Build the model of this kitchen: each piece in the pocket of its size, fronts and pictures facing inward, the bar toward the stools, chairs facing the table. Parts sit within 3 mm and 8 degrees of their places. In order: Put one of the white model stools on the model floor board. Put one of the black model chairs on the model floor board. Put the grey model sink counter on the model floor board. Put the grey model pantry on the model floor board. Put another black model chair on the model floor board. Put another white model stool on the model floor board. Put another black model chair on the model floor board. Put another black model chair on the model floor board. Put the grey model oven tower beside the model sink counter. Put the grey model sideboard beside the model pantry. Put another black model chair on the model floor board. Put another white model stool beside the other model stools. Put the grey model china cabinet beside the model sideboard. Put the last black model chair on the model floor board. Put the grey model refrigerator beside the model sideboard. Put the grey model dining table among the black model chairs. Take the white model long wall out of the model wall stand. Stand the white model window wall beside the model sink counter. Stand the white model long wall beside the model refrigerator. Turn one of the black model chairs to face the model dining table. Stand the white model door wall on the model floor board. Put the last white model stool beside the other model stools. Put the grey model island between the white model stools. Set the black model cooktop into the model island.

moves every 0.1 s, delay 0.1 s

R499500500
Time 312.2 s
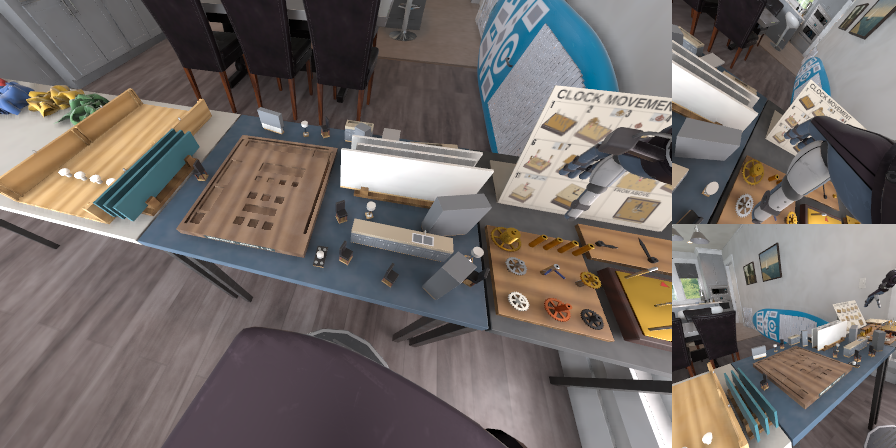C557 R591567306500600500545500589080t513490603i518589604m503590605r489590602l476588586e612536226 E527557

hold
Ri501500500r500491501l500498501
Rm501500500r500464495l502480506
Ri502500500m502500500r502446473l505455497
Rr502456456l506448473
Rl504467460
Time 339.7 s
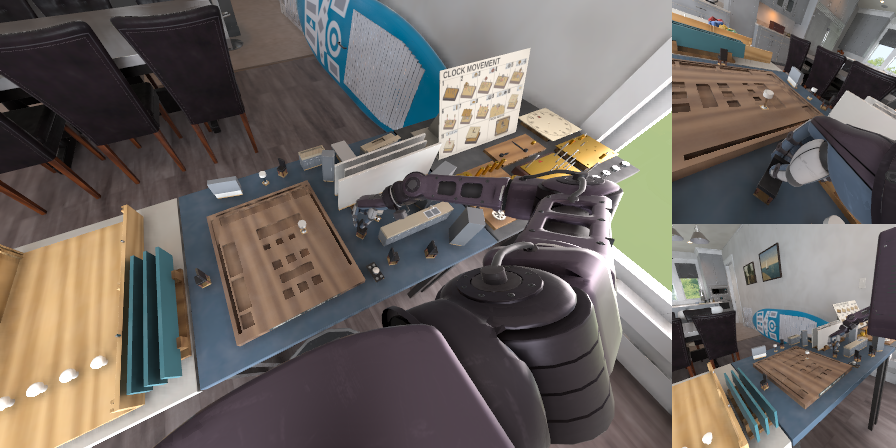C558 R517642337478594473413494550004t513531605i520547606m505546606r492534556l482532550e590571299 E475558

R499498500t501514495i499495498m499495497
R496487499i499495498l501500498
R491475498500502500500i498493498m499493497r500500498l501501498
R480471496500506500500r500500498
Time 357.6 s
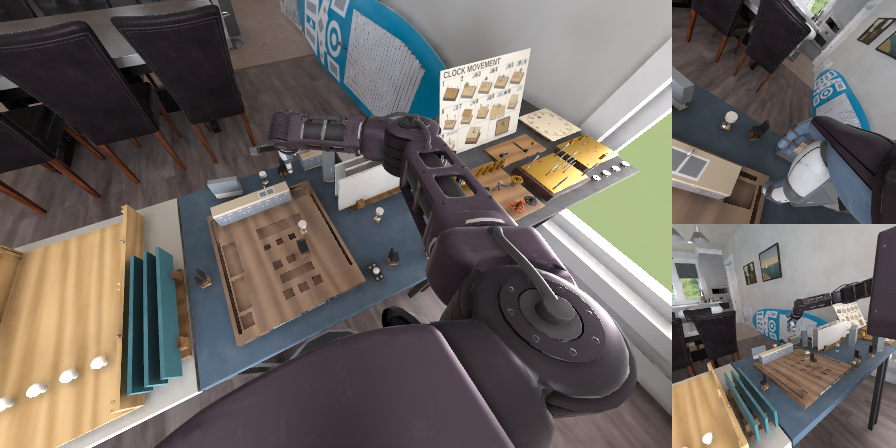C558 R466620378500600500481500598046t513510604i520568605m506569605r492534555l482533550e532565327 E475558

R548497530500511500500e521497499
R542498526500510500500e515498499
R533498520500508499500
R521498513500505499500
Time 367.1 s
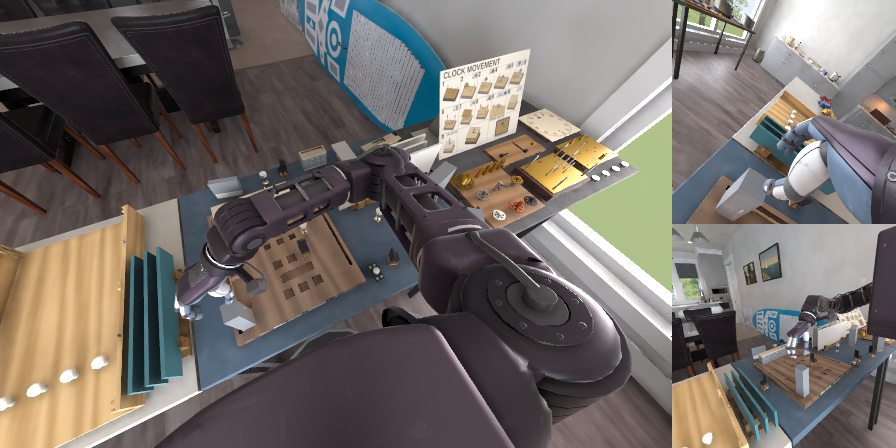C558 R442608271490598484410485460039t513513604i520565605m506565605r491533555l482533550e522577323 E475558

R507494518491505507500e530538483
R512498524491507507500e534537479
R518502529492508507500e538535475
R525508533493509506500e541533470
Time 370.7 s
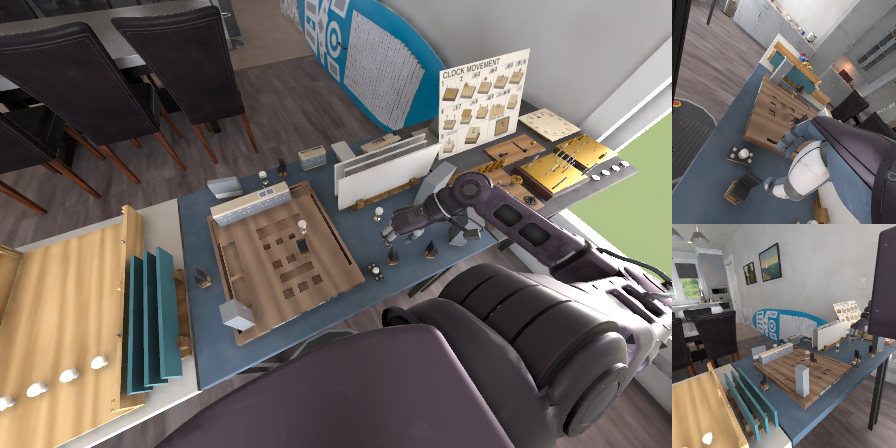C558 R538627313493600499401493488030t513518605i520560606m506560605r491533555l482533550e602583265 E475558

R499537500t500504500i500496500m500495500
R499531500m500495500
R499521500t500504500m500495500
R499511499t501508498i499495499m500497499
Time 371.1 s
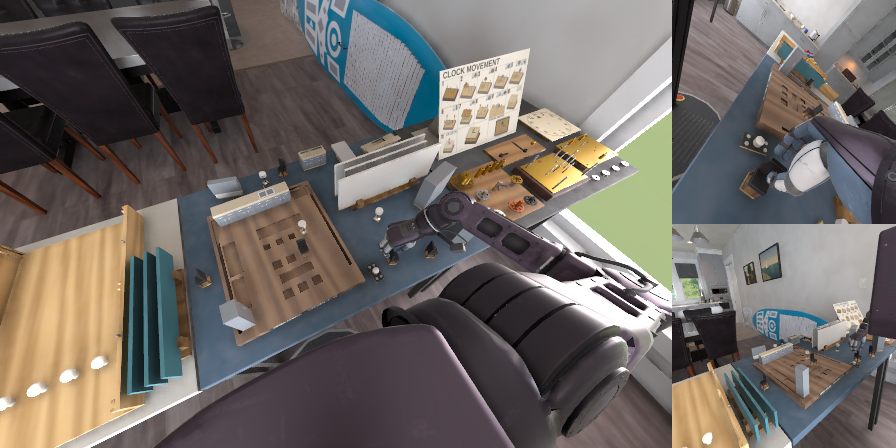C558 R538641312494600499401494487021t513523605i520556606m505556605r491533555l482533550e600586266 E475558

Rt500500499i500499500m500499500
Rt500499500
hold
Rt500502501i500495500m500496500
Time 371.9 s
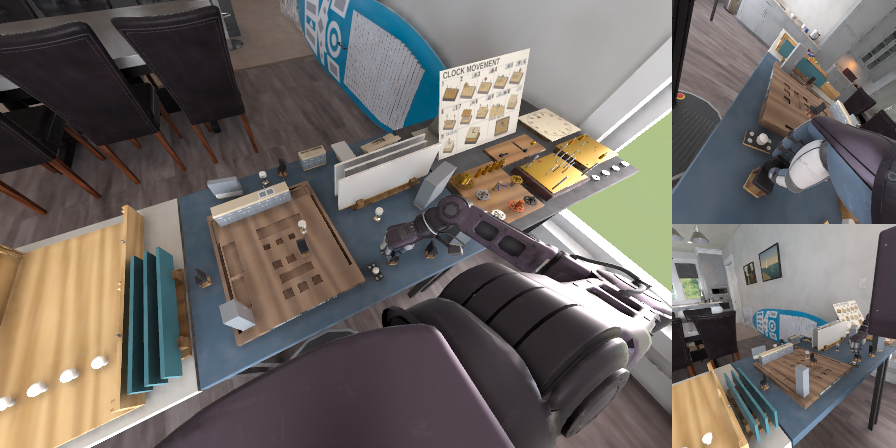C558 R538642312494600499401494487009t513527604i520549606m505550605r491533555l482533550e600587265 E475558

Rt500504500i500494500m500495500
Rt500501500m500495500
Rt500503499i499497499m500499499
Rt501509497i498496498m500498498r500500499l500500499
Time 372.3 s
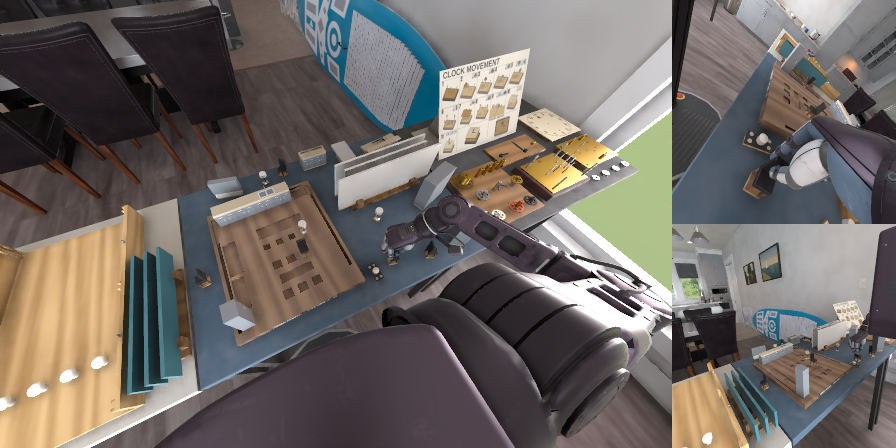C558 R538642312494600499401494487003t513529605i521544606m505545606r491533555l482533550e600587266 E475558

Rt501514495i498495497m499497497r500500497l501500498
R498498500t502514495i498494497m499495497
R496488499500498500500i498493497l501501498
R493477498500495500500r500500498l501500498
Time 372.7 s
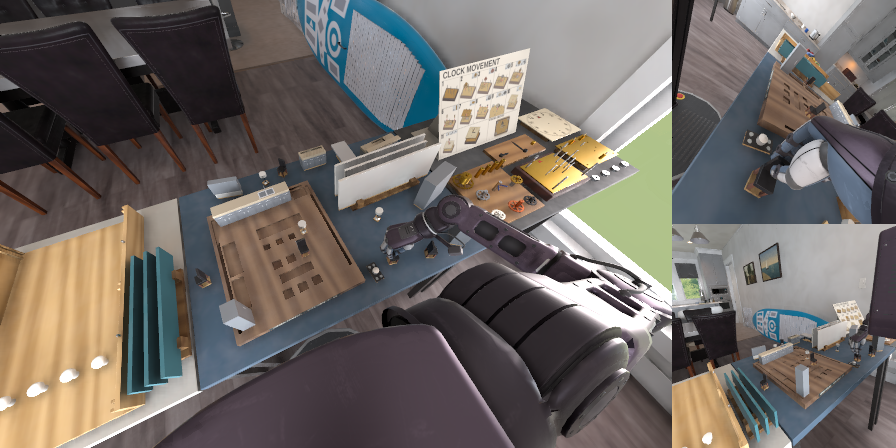C558 R538642312494600499401494487002t512531604i520544605m505546605r492533553l482533548e599587266 E475558

R485474495500489500500r500500498
R476477492500482500500r500500498l500500498e500482531
R467484488500475500500e494485541
R462492486500471500500r500500498l500500498e482501543
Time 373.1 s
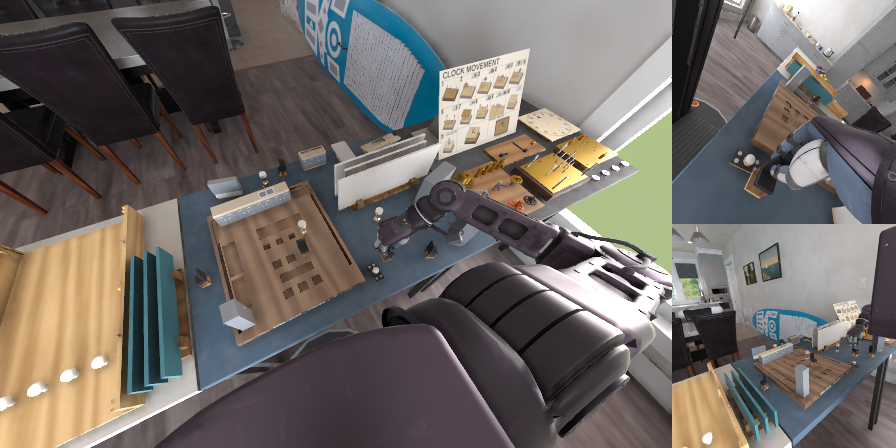C558 R530632310494600498406494467001t513531604i520544605m505546605r492533551l482533546e600581273 E475558

R459497485499469500500e471517541
R458499484499468500500e463524539
R457499484500468501500e458518541
R456500484500467501500t501512496r500501499l500501499e455504547
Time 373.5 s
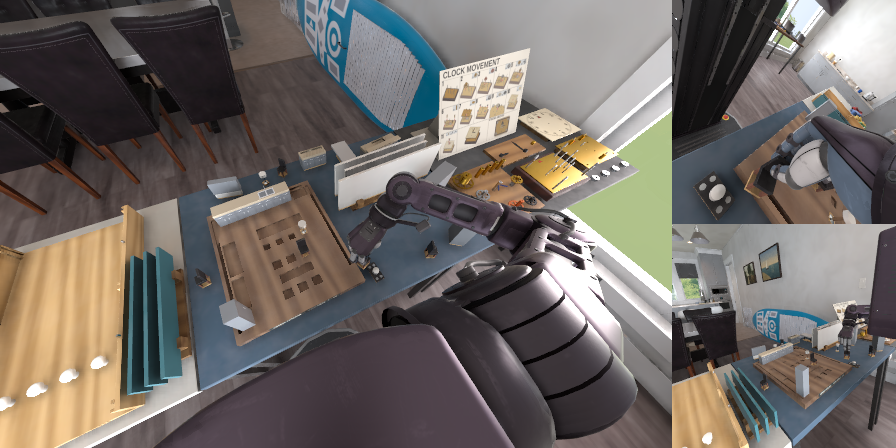C558 R513630303496600495430494429001t513531604i520544605m505546605r492533549l482533544e589586291 E475558

R457500484500468500500e451493550
R458500484500468500500e446487548
R458500484500468500500e440484544
R458500484500468500500r500501499l500501499e434482537
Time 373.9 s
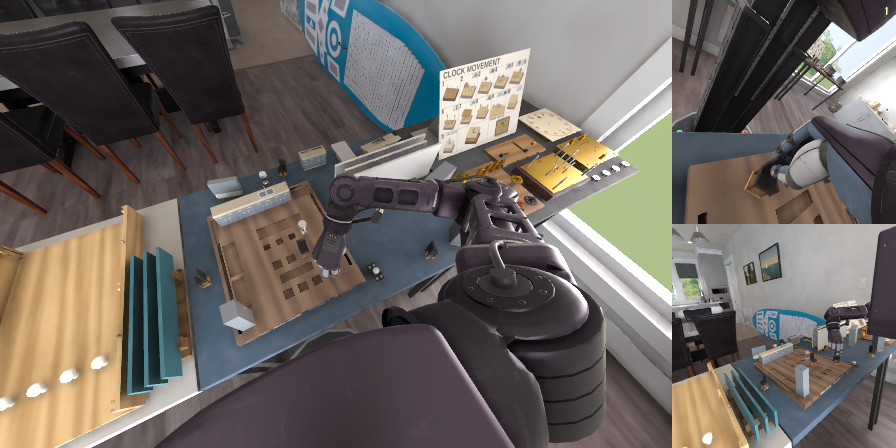C558 R495631296499600494471494404001t512531604i520544605m505546605r492534548l482534543e568586311 E475558

R459500484500468500500e429480529
R459501483500468500500e426478521
R461502484500470500500e426478512
R464504485500473500500r499501500e432477504
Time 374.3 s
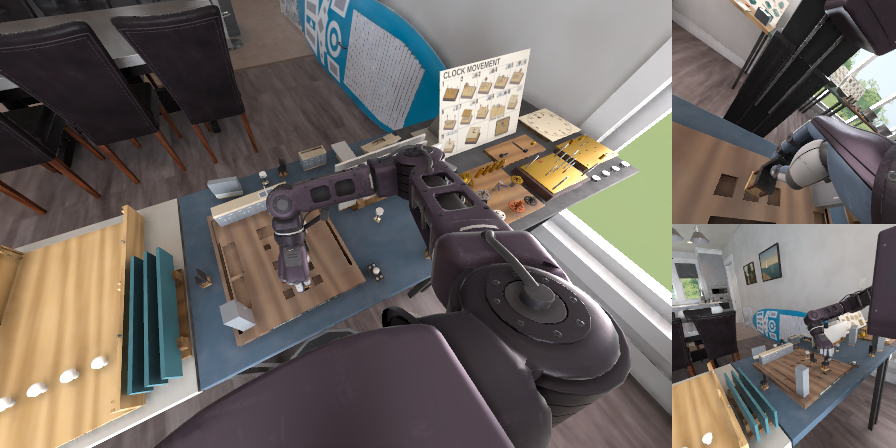C558 R478631289502600494518494402001t512531604i520544605m505546605r492535547l482535543e538577324 E475558

R473507488500480501500e448484498
R483510492501487501500e466490496
R493507496501494500500
R498502498500498500500
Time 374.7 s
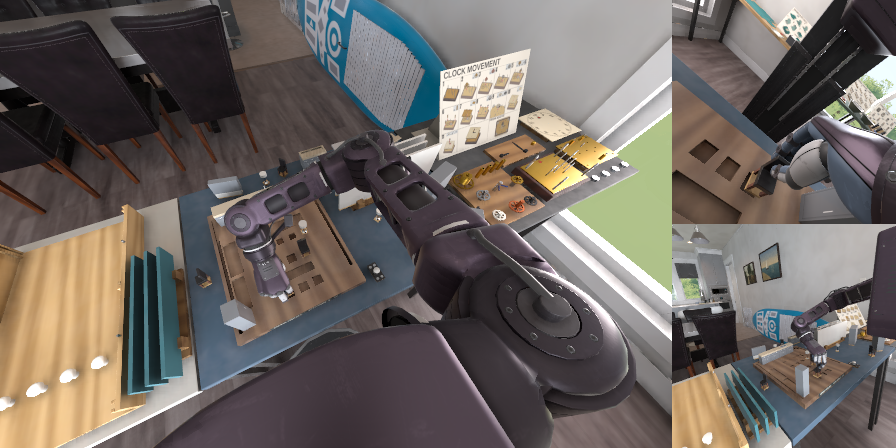C558 R469635286503600495543494410001t512531604i520544605m505546605r491536547l482535543e515570324 E475558

hold
hold
hold
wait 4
R501501498501504499500e501494502
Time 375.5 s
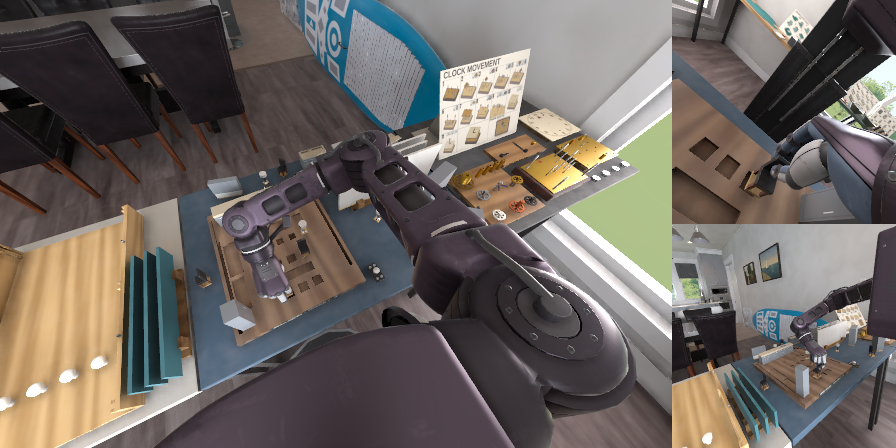C558 R469635286503600495544494410001t512531604i520544605m505546605r491536547l482535543e513570324 E475558

R502502498502508499500e501490503
R502503499e500492502
R501505500e499494501
R499505499e496495500
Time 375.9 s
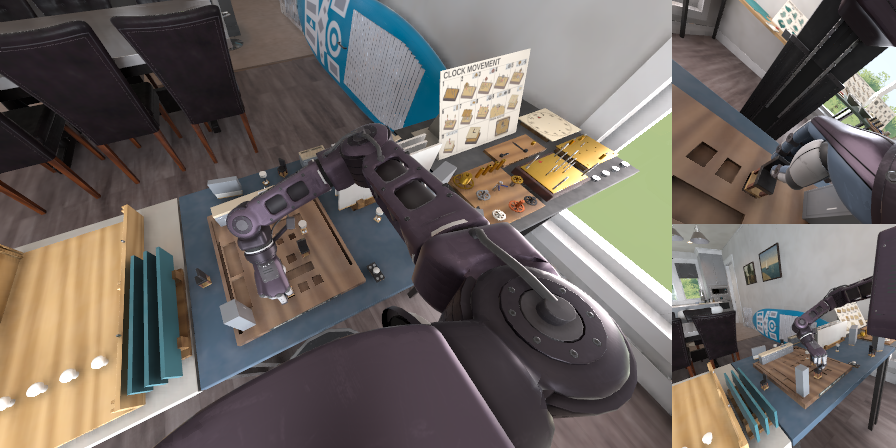C558 R469636285504600496537495407001t512531604i520544605m505546605r491536547l482535543e514568325 E475558

R498503498e496495500
R499503498
R500503498500501499500
R500502499
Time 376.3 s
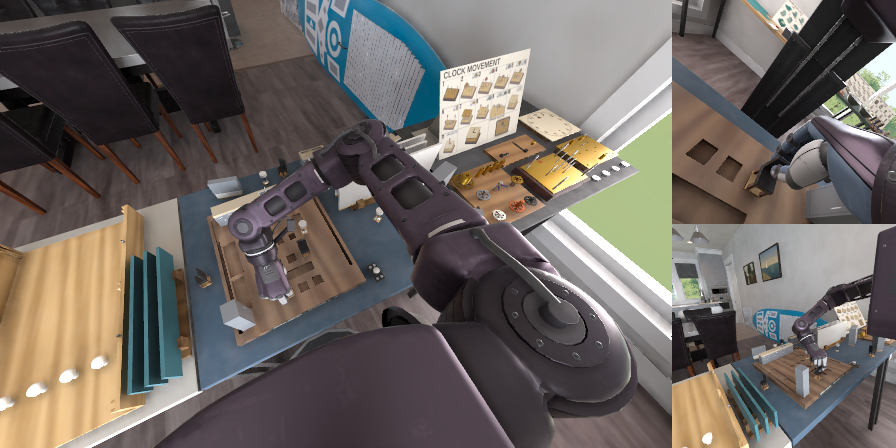C558 R469637285503600496537495407001t512531604i520544605m505546605r491536547l482535543e512566324 E475558

R500501499500500500500
hold
hold
R500501499t501509497i499494498m500496499
R500503499t500503499i500498499m500499499
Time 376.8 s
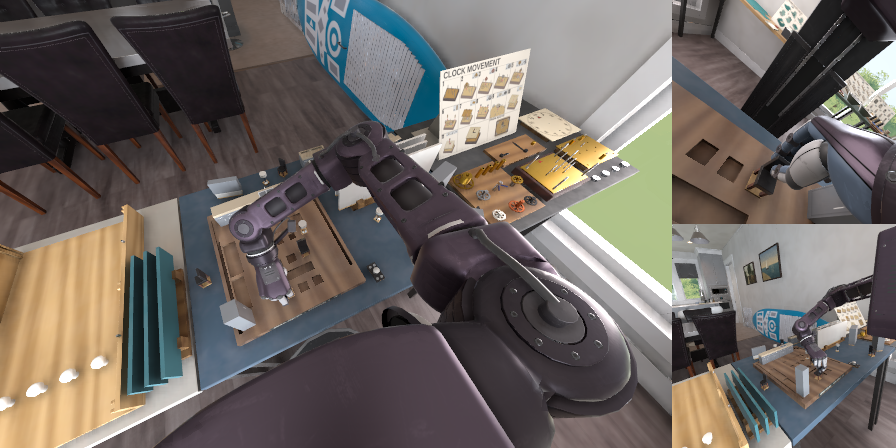C558 R469638285504600496537495407001t512531604i520544605m505546605r491536547l482535543e512567324 E475558

Rt500499500i500501500m500501500
R499501499t500497500i500503500m500503500
Rt500496500i500505500m500505500
hold
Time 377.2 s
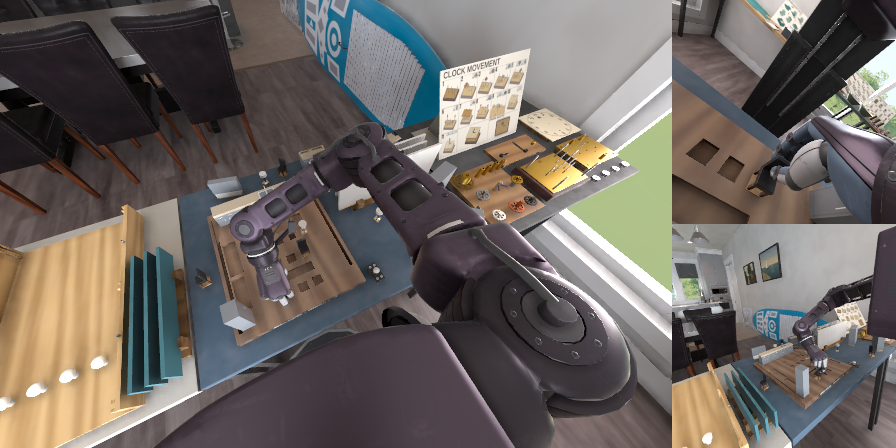C558 R469639285504600496537495407005t512529604i520546606m505547605r491536547l482535543e512567324 E475558

Rt500499500i500506500r500500501l500499502
Ri500504500r501497503
R500491499t501489500i500514500m500512500r500498505l501498505e498489502
R500478499r500499503l500500503e497475504
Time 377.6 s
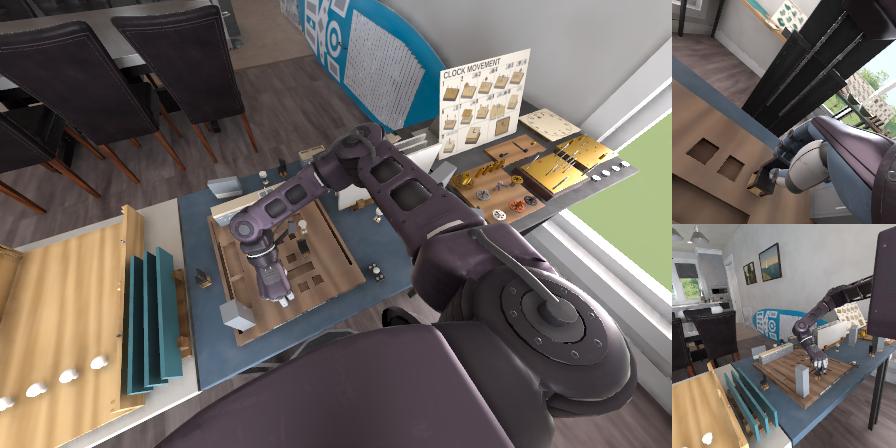C558 R469639285504600496537495407012t512527604i520552605m505551605r491535549l481534544e512567324 E475558

R504472503500503500500r500500502l500500502e506475506
R511476510500508500500r500500502l500500501e520480508
R522485522500515500500l500500501
R534494534501523500500r500500502l500500501
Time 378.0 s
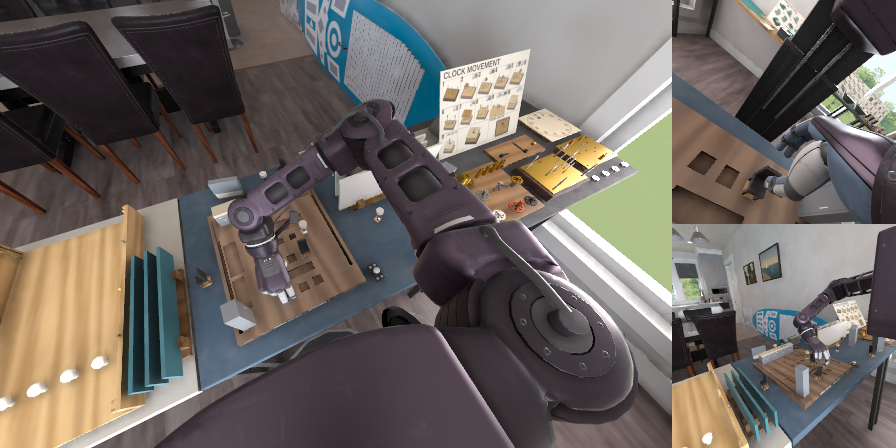C558 R472630287504600496532495405035t513516604i520564605m505563605r492533552l482534547e516558327 E475558

R542500541501529500500r500500502l500500501
R544504543501530500500l500500501
R544506544501530500500
R544507544502531500500l501500501
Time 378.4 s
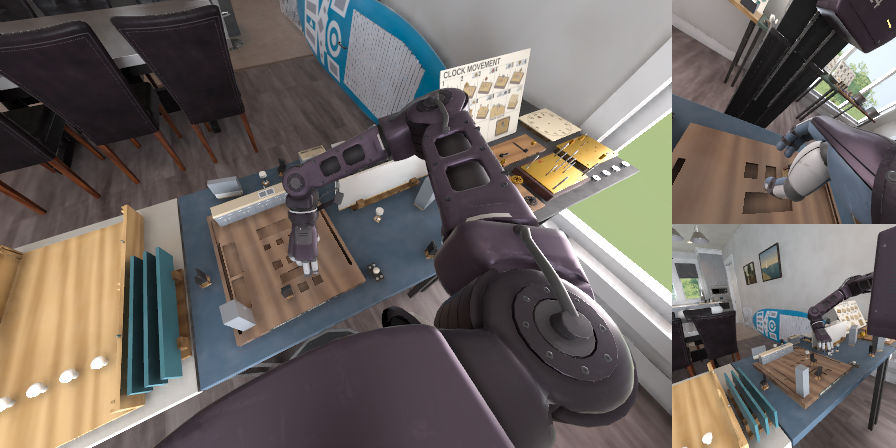C558 R487629303501600496494496400035t513515604i520564605m505563605r492533555l481533548e543556328 E475558

R544507543502531500500l501499501e552500483
R543506543501530500500l501500501e546497481
R543506544501530499500l500500501e537499482
R544507544502530499500e532502482
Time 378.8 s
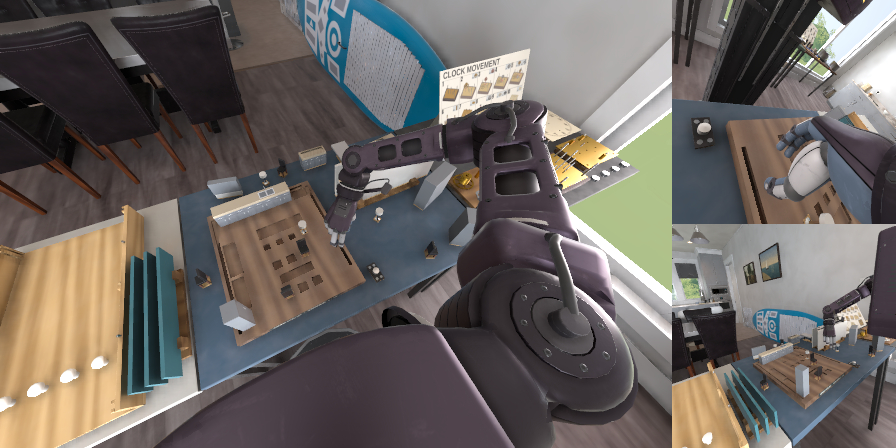C558 R506632323499600497450497413035t513515604i520564605m505563605r492533555l482533550e567556321 E475558

R543506543502530499500e527502483
R542506541502530499500e520504487
R536505536501525499500e513503490
R527504528501519499500e507502494
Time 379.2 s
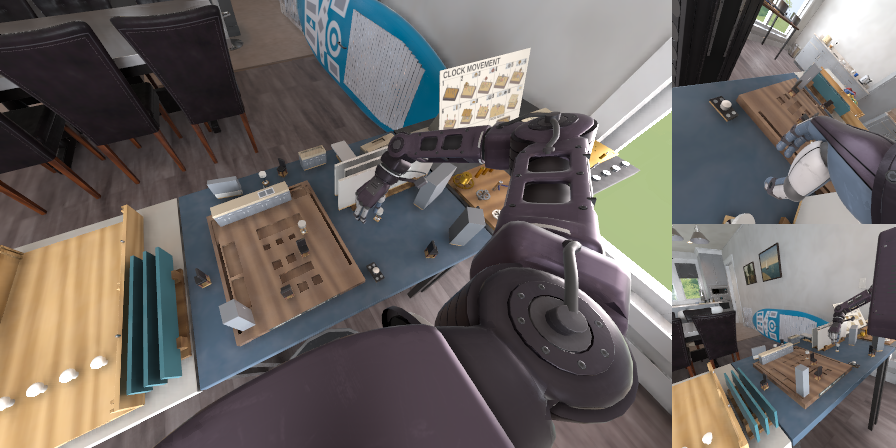C558 R525634342500600499417499444035t513515604i520564605m505563605r492533555l482533550e578557314 E475558

R516502516501512499500
R506500506
R500499501
hold
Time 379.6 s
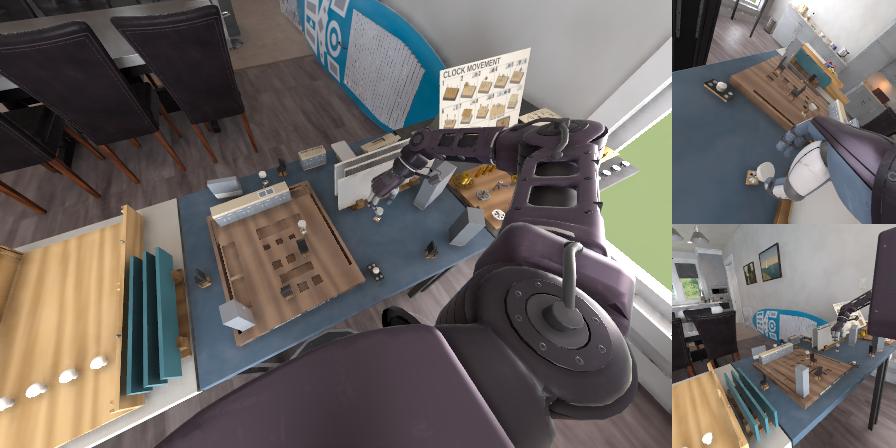C558 R533636350500600500408500461035t513515604i520564605m505563605r492533555l482533550e580557312 E475558

hold
hold
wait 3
R499508499500501500500
R499517499500502500500
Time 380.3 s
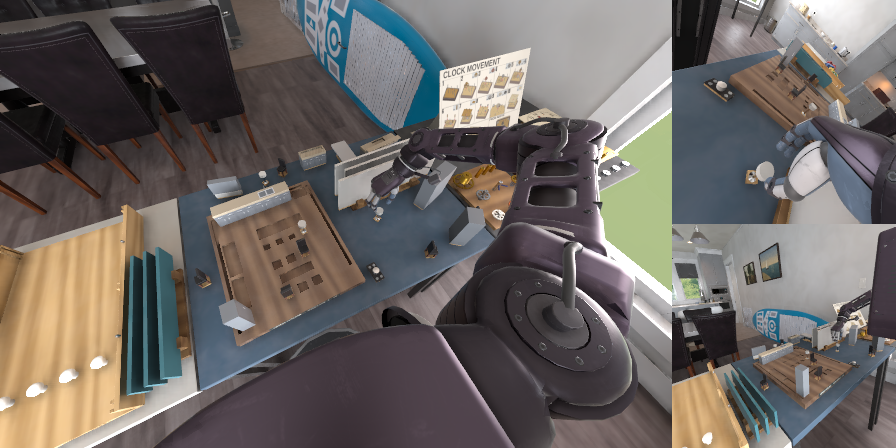C558 R533636350500600500408500461035t513515604i520564605m505563605r492533555l482533550e580557313 E475558

R499519499
R499515499
R499508499
hold
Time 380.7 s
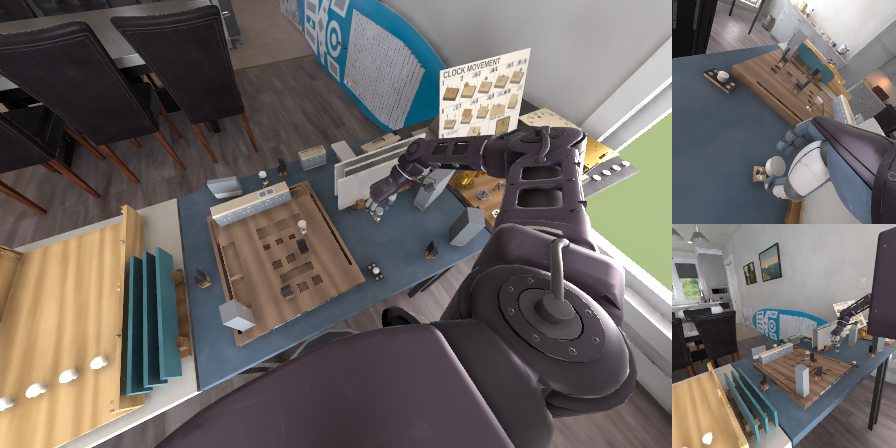C558 R533643350500600500407500462035t513515604i520564605m505563605r492533555l482533550e578561314 E475558

hold
hold
Rt500511501i500488500m501489501
hold
Rt500504500i500496500m500497500
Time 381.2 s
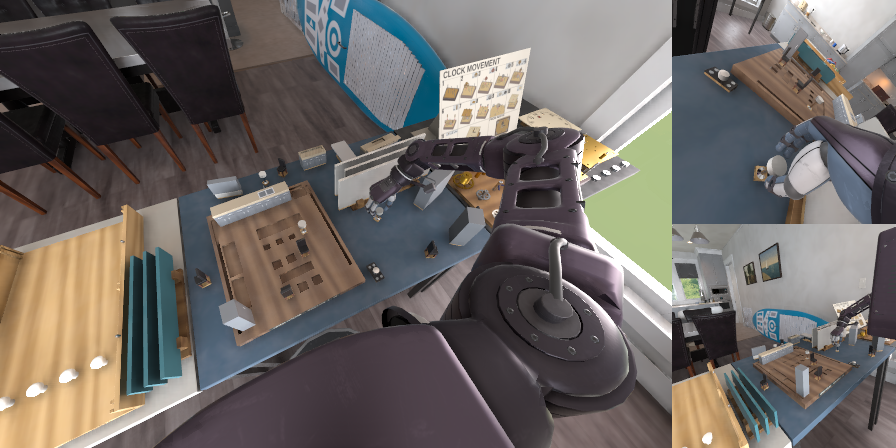C558 R533643350500600500407500462026t513520605i520558606m505558606r492533555l482533550e578562314 E475558

Rt500507498i499497499m499498499l500500499
Rt501512496i499495498m499496497r500500498l500500498
Rt501515495i499492497m500493497l501500498
R496493497500501500500t501513496i499492498r500500497l501500498
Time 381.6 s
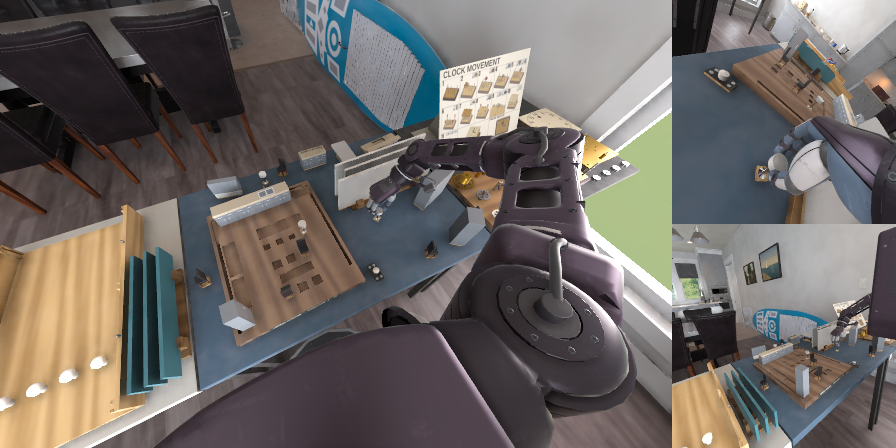C558 R533643350500600500407500462018t513525604i520555605m505555605r492533554l482533549e578562314 E475558

R490482495500502500500m500493498l501501498
R479473490500504500500r500500498
R465470484500506500500r500500498l500500498e506482497
R454472479500508500500m500494498r500500498l500500498e500482502
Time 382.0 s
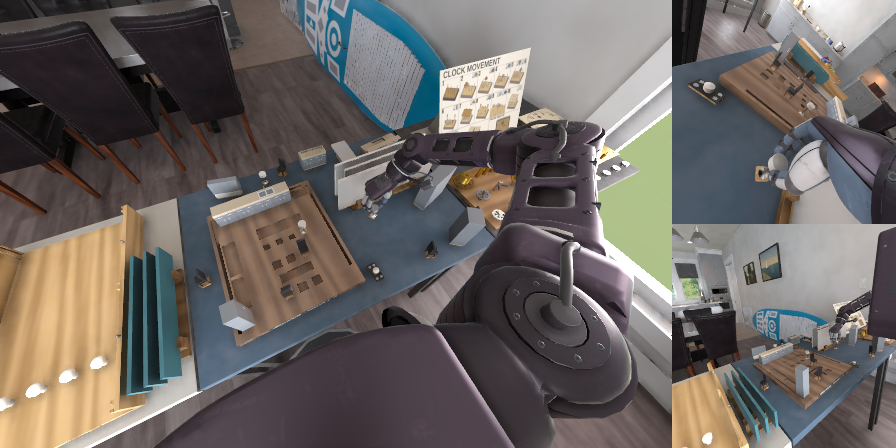C558 R527636347501600500406501466017t513525604i520555605m505555605r492533552l482534547e580558312 E475558

R448475478500509500500e494484506
R446478480500509500500r500500498l500500498e488486510
R445478481500509501500e480486514
R445480482499509501500
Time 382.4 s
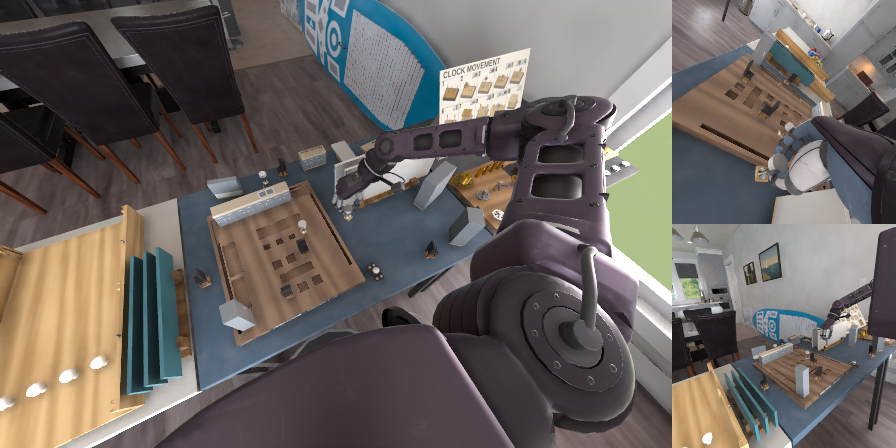C558 R505625339501600500402501478017t513525604i520555605m505555605r492533549l482534544e577551315 E475558

R445480483499509500500
R446481484500508500500r500501499l500501499e463485517
R446482485500508501500e465490514
R449487486499508501500e461492513
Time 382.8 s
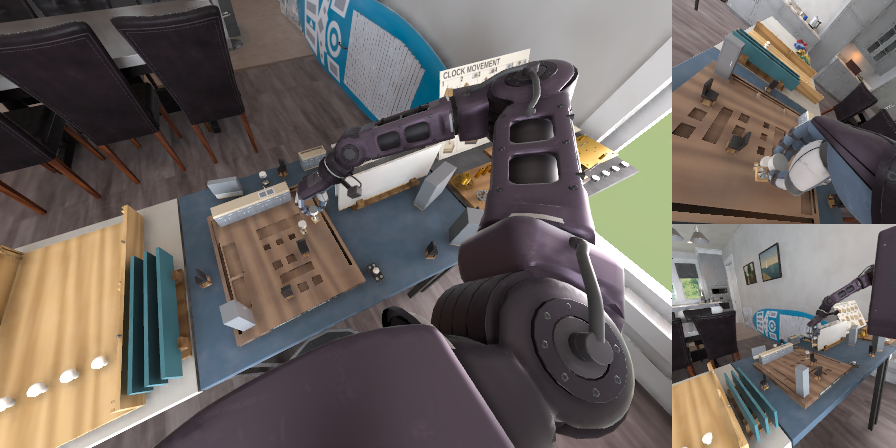C558 R482617332501600500400501490017t513525604i520555605m505555605r492534548l482534543e564544323 E475558

R453495488499508500500e457494512
R458507490500507500500t502513496i498492498r500501499e460499509
R465520492500506501500
R474530495500504500500
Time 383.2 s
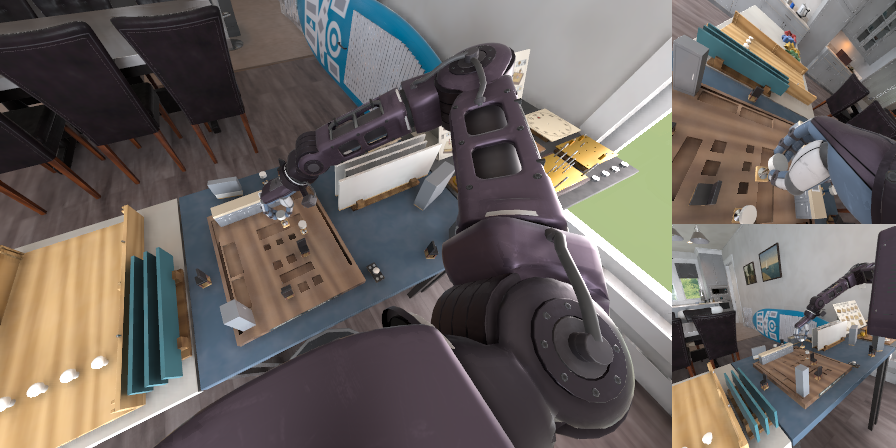C558 R463617328501600499400501501017t513525604i520555605m505555605r492535547l482535543e546541328 E475558

R482538497500503500500
R490539498r499501500
R496531498
R500518499
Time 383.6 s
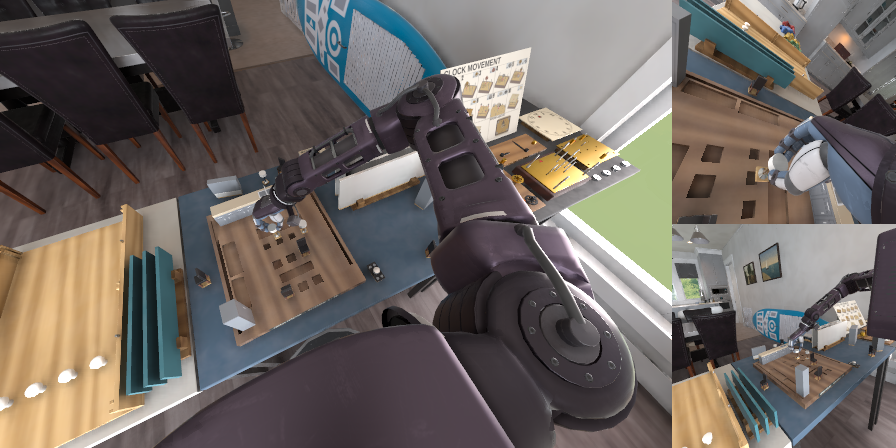C558 R456632326501600499400501504017t513525604i520555606m505555605r492535547l482535543e536551329 E475558

R500508499
hold
hold
hold
hold
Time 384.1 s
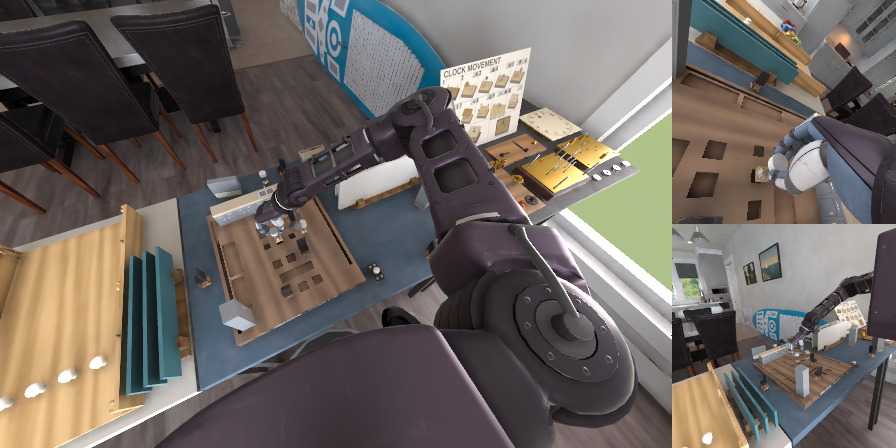C558 R456635327501600499400501504017t513525604i520555606m505555605r491536547l482535543e535556329 E475558

hold
R501499499
hold
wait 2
R501502499498499502500
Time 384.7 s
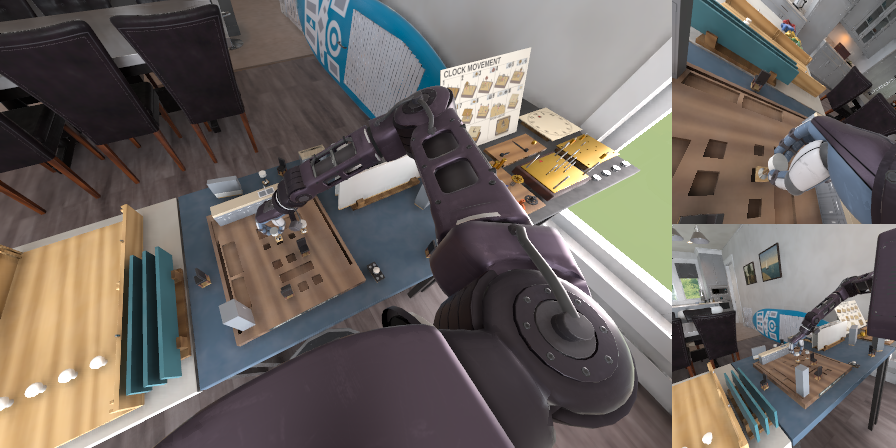C558 R456635327501600499400501504017t513525604i520555606m505555605r491536547l482535543e535555329 E475558

R502503499497499504500t500513496
R501504500498499503500e505506499
R501505499499500501500e503507499
R500504499e502507499
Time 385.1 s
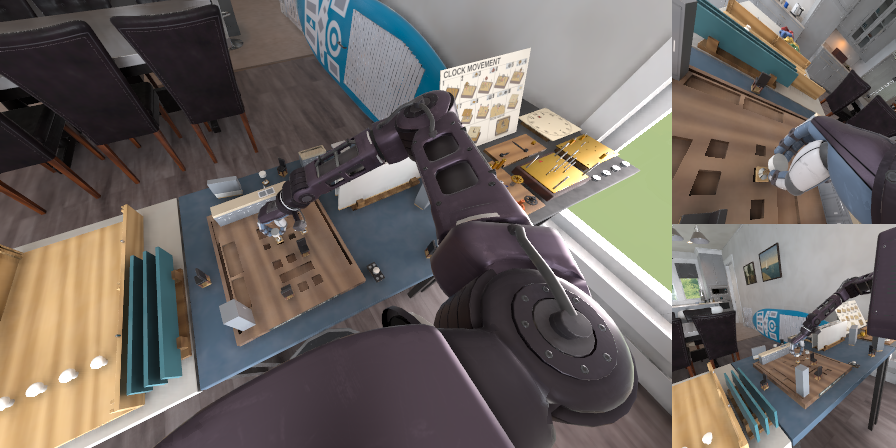C558 R457637327497600496400497503017t512525604i520555605m505555605r491536547l482535543e536557329 E475558

R499504500
R498503500
R499503499
R500502499
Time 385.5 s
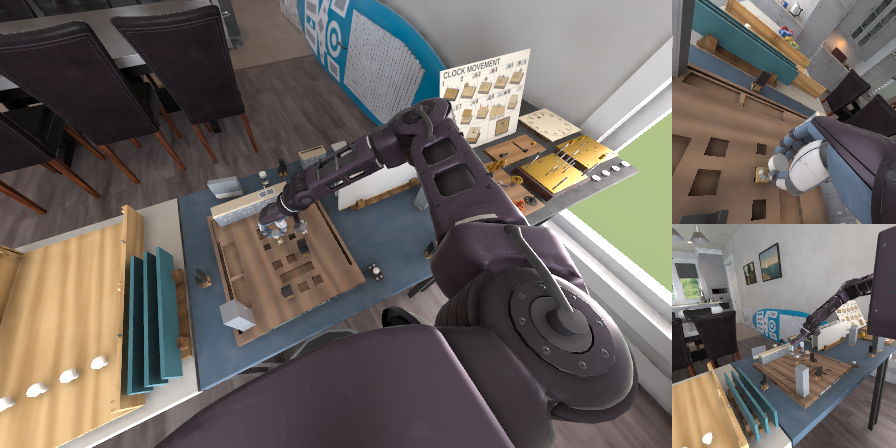C558 R456639327497600496400497503017t512525604i520555605m505555605r491536547l482535543e536559328 E475558

R500502499
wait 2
R500496499
R500490499t502512497
R500491499
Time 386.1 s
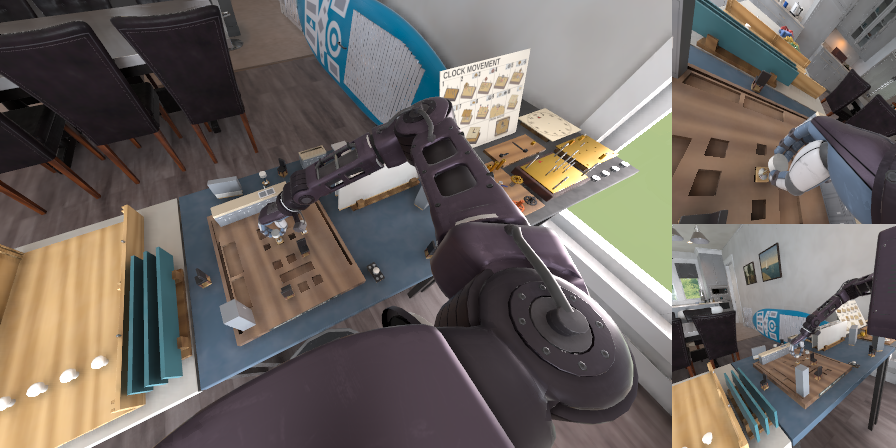C558 R456638327497600496400497503017t512525604i520555605m505555605r491536547l482535543e537559328 E475558

hold
hold
hold
R500502498499502500500
R500505498499503500500
